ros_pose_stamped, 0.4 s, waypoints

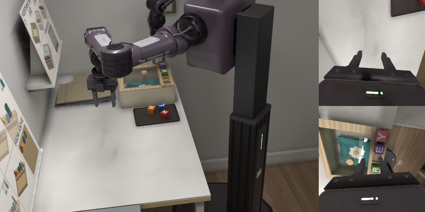R 437 -131 160, 0 0 -100, -59 -81 0, 40. L 352 360 197, 0 0 -100, -88 -47 0, 58. Base. Camera -719 1446 1096, 51 -69 -52, -82 -57 -5
right_pose: {position: {x: 0.4366, y: -0.1314, z: 0.1595}, orientation: {x: 0.952, y: -0.308, z: 0.001, w: 0.001}}
right_gripper: {position: 0.0400}
left_pose: {position: {x: 0.3522, y: 0.3598, z: 0.1973}, orientation: {x: 0.857, y: -0.515, z: 0.001, w: 0.002}}
left_gripper: {position: 0.0582}
base: {forward: 0.0000, left: 0.0000, turn_left: 0.000}

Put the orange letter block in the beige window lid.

right_pose: {position: {x: 0.3735, y: 0.0024, z: 0.1516}, orientation: {x: 0.997, y: -0.071, z: -0.002, w: 0.002}}
left_pose: {position: {x: 0.3522, y: 0.3598, z: 0.1972}, orientation: {x: 0.857, y: -0.515, z: 0.000, w: 0.002}}
